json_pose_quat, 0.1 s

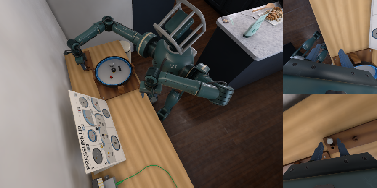R 448 -523 42, 1 0 -100, -57 -82 -1, 44. L 371 78 194, 0 0 -100, 58 -82 0, 60. Base. Camera 685 273 901, -37 -30 -88, -67 74 3
{"right": {"position": [0.448, -0.523, 0.042], "rotation": [0.002, -0.955, 0.297, -0.004], "gripper": 0.044}, "left": {"position": [0.371, 0.078, 0.194], "rotation": [0.001, 0.953, 0.302, 0.001], "gripper": 0.060}, "base": [0.000, 0.000, 0.000]}

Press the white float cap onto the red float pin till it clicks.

{"right": {"position": [0.448, -0.522, 0.028], "rotation": [0.002, -0.955, 0.297, -0.005], "gripper": 0.030}, "left": {"position": [0.372, 0.079, 0.194], "rotation": [0.001, 0.953, 0.302, 0.000]}}
